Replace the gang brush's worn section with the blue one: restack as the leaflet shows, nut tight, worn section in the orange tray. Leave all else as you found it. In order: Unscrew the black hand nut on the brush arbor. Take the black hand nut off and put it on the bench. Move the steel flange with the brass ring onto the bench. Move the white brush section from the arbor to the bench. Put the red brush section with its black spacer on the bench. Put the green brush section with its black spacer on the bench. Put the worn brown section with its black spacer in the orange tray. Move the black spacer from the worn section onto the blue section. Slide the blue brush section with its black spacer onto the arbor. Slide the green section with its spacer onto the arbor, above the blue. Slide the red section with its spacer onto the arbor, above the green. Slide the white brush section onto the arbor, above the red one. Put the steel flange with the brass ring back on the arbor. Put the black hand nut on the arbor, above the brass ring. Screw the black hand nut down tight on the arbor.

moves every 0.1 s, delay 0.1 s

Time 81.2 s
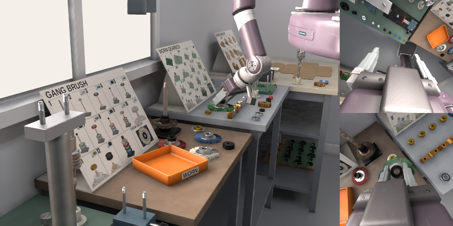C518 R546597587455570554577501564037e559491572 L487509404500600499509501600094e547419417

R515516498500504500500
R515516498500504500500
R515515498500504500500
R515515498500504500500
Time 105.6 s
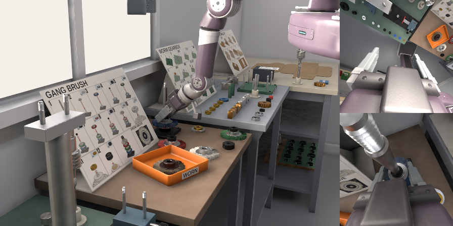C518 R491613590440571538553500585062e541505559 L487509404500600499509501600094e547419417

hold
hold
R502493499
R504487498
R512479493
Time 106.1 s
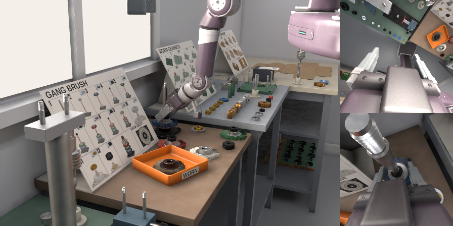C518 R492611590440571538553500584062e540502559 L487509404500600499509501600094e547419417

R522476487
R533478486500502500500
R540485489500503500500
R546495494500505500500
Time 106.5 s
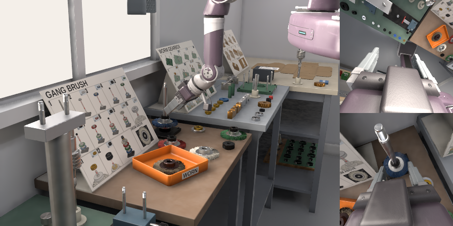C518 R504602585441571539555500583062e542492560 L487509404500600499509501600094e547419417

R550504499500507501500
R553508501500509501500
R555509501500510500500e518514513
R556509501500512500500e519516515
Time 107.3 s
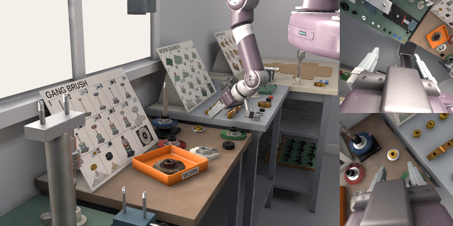C518 R548608586455571554577501563062e561502572 L487509404500600500509501600094e547419417

R533509500501510500500
R522509500501507500500
R513509500500504499500
R506506500
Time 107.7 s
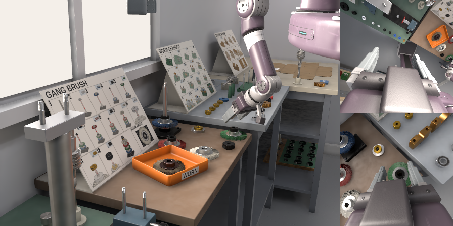C518 R557612587461570559583500555062e567507573 L487509404500600499509501600094e547419417

hold
hold
hold
hold
R501505500
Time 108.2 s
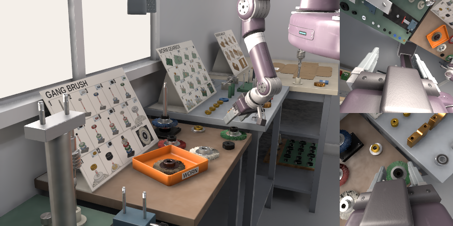C518 R558613587461571559584500555062e567508573 L487509404500600499509501600094e547419417

R501512500
R501517499
R501518499
R501515499
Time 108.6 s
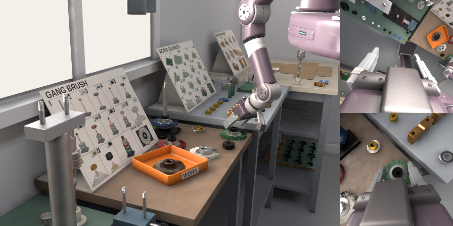C518 R558620587461571559584500555062e568514572 L487509404500600499509501600094e547419417

R502511499
R501506500
hold
hold
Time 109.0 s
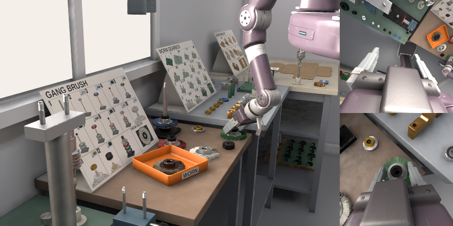C518 R558623587461571559584500555062e569517571 L487509404500600499509501600094e547419417

R501499499500500500460
R501499499500500500460
R501499499500500500460
R501499500500500500490
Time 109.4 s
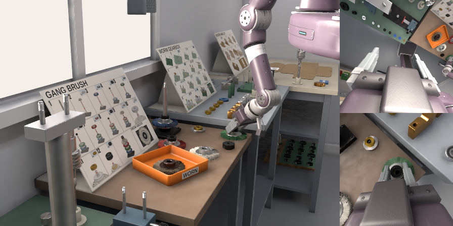C518 R558623587461571559584500555037e569517571 L487509404500600499509501600094e547419417

R501499500500500501490
R501499500500500501490
R501499499500500500500
hold
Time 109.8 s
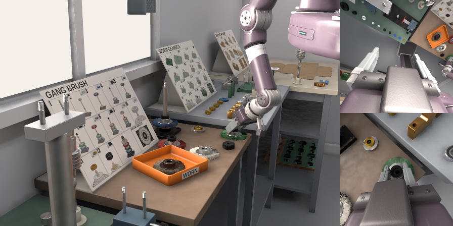C518 R558623587461571559584500555037e569517571 L487509404500600499509501600094e547419417

hold
R500499500
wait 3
R501493500
R501484500
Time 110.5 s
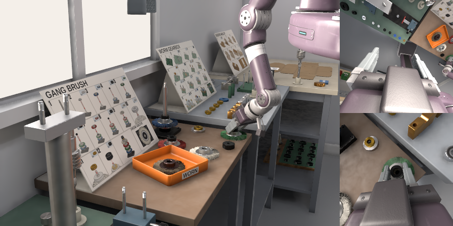C518 R558623587461571559584500555037e569516571 L487509404500600499509501600094e547419417

R501470500
R501458499
R500448500
R500444500
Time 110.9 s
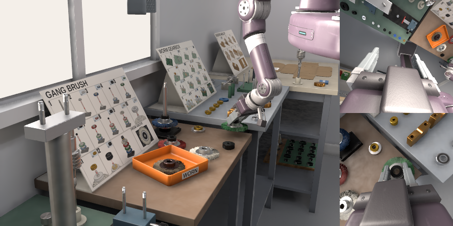C518 R558609586462571559584500555037e567501575 L487509405500600499509501600094e547419417

R500443500
R500443500
R500445501
R500447501
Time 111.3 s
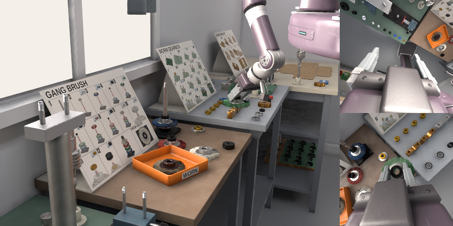C518 R558585586462571559584500555037e566478575 L487509404500600499509501600094e547419417

R496458501501499501500
R491470501501498501500
R483480502501496500500
R477487502500493500500
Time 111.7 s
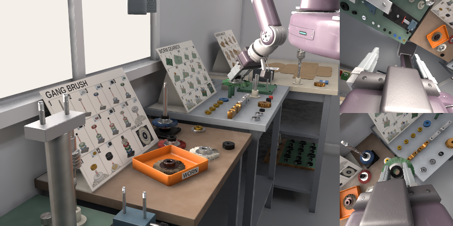C518 R556569586460571558583500556037e565463572 L487509404500600499509501600094e547419417

R469492502500491500500
R463496502500490500500
R459497502500490501500
R459498502500491501500
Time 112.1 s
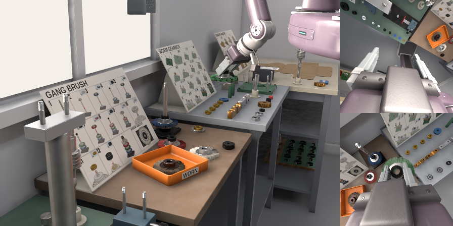C518 R541567588453571553575500566037e558459567 L487509404500600499509501600094e547419417

R460498502500492500500
R460498502500492500500
R460498502500492500500
R460497502500492501500
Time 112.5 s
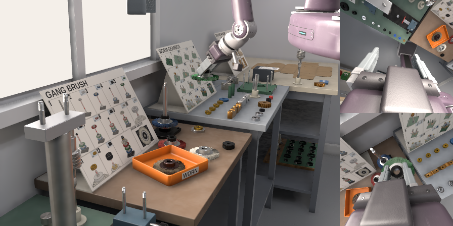C518 R524567588447571547566500575037e552457563 L487509404500600499509501600094e547419417

R460497502500493501500
R461498503500494500500
R461498503500495500500
R461498502500495500500
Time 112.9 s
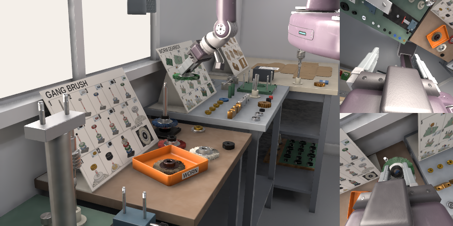C518 R506567590443571542559500581037e546458560 L487509404500600499509501600094e547419417

R467499502500496501500
R474499502500496501500
R485500501
R493502500
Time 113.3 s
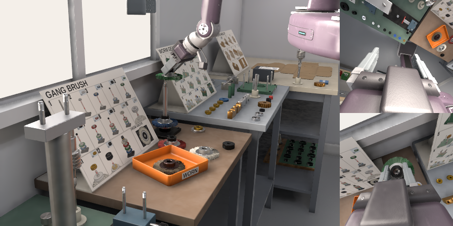C518 R493568591440570539554500584037e543460558 L487509404500600499509501600094e547419417

R498501500
hold
hold
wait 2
R501502499
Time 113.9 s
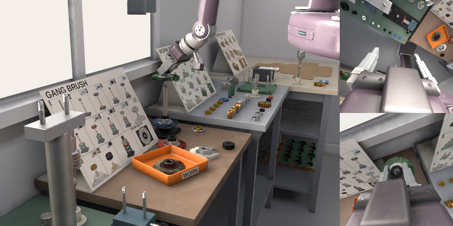C518 R491568591440570538554500584037e542461558 L487509404500600499509501600094e547419417

R501506499
R500508500
R500509500
R502510499
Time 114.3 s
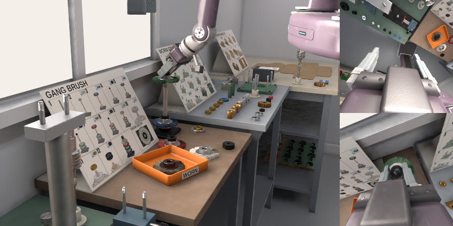C518 R491572591440570538554500584037e541465559 L487509404500600499509501600094e547419417

R502510499
R502511499
R501511499
R501513500
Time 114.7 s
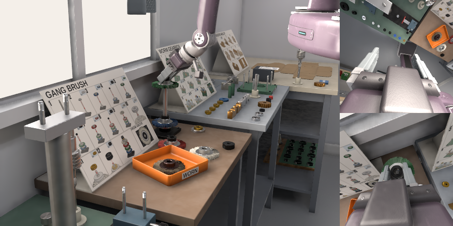C518 R491577590440570538554500584037e540470559 L487509404500600499509501600094e547419417

R501517500
R501525499
R501532500500500500500
R501536500
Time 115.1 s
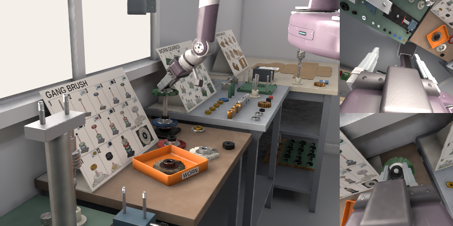C518 R491586590440570538554500584037e539480560 L487509404500600499509501600094e547419417

R501535500
R501529499
R501520499
R501513499
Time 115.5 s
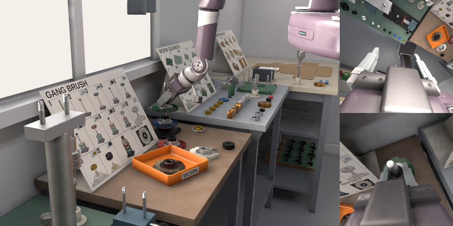C518 R491600590440571538554500584037e539493560 L487509404500600499509501600094e547419417

R501509500
R501504500
hold
R501499499
